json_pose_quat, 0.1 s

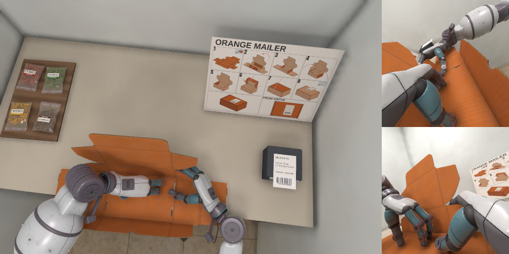R 894 -108 918, 17 89 -42, 88 5 46, 67, tips 23 14 153, 30 100 155, 6 102 155. L 846 5 903, 4 0 -100, -23 97 -1, 84, tips 22 -5 153, 30 -110 155, 5 -109 155. Base. Camera 782 -181 1895, 31 4 -95, 12 -99 0
{"right": {"position": [0.894, -0.108, 0.918], "rotation": [0.220, -0.484, -0.689, -0.492], "gripper": 0.067, "thumb": [0.023, 0.014, 0.153], "index": [0.030, 0.100, 0.155], "middle": [0.006, 0.102, 0.155]}, "left": {"position": [0.846, 0.005, 0.903], "rotation": [0.018, -0.116, 0.993, -0.001], "gripper": 0.084, "thumb": [0.022, -0.005, 0.153], "index": [0.030, -0.110, 0.155], "middle": [0.005, -0.109, 0.155]}, "base": [0.000, 0.000, 0.000]}

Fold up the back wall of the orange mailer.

{"right": {"position": [0.895, -0.106, 0.904], "rotation": [0.220, -0.483, -0.691, -0.491], "thumb": [0.022, 0.014, 0.153], "index": [0.030, 0.098, 0.155]}, "left": {"position": [0.847, 0.007, 0.886], "rotation": [0.015, -0.114, 0.993, -0.003], "gripper": 0.069, "thumb": [0.022, -0.010, 0.154], "index": [0.030, -0.107, 0.154], "middle": [0.005, -0.106, 0.154]}}
